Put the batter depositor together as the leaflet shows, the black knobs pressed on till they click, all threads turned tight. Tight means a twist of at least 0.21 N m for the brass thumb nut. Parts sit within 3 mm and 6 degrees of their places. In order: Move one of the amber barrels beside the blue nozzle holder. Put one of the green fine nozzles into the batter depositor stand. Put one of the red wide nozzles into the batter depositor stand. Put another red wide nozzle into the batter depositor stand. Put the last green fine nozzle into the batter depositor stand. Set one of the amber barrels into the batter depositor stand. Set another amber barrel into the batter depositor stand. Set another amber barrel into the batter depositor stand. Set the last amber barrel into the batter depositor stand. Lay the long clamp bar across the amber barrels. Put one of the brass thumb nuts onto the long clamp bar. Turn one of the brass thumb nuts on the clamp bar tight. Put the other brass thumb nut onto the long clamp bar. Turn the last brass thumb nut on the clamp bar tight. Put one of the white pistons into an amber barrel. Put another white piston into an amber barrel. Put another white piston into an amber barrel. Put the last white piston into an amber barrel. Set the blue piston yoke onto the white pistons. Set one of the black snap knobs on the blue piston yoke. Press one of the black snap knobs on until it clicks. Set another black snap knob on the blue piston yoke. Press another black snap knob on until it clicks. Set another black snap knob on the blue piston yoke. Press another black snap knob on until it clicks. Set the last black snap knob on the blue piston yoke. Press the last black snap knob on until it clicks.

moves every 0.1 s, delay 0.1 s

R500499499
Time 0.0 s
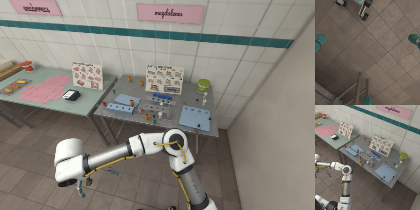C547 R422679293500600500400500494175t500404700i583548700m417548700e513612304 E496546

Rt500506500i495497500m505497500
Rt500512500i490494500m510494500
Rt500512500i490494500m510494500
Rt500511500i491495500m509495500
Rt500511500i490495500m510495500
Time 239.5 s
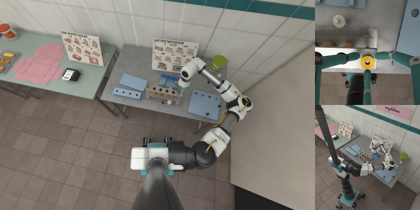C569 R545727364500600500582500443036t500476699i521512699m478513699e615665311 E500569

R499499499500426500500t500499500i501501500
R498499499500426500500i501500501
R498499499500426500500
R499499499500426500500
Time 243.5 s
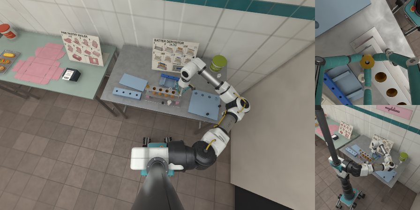C569 R545727364500600500401500487024t500482699i516510699m485509699e614669311 E500569

R499499499500561500500
R499499499501540500500
hold
hold
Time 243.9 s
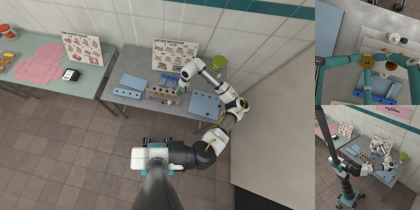C569 R545727364500600500412500547024t500481699i515510699m485509699e614670311 E500569

Rt500508498i484494495m514490495
Rt500506499i487495496m511492496
Rt500505499i490496497m508494497
Rt500502499i496499499m503498499
R500499500499497500500t500500499i500501500m500501500
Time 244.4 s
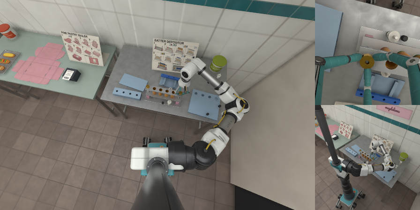C569 R545727364500600500413500550025t500481699i516510699m485509699e614671311 E500569

R500500500499478500500t500499500i501501500m499501500
R499500500499456500500t500498500i501501500m499501500
R499499499500438500500t500498500i501501500m498501500
R498499499500430500500t500495500i504502500m495503500
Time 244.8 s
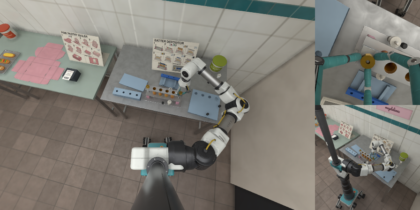C569 R545728364500600499403500524029t500479699i518512700m483510699e614670311 E500569

R499499498500427500500t500496500i504502500m495502500
R499499498500426500500
R499498499501426500500t500499501i502500500
R499498499501426500500
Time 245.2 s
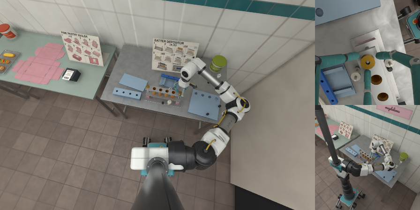C569 R545728364500600499416500446038t500474699i522514700m478513699e614669311 E500569

R499499499500426500500
R499499499500427500500e502494499
R499499499500427500500
R499498499500426500500
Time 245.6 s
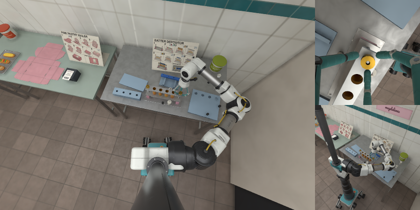C569 R545728364500600500483500401039t500474700i523513700m478513699e615668311 E500569

R499499498500426500500
R499499499500426500500
R499499499500426500500
R499499499500426500500
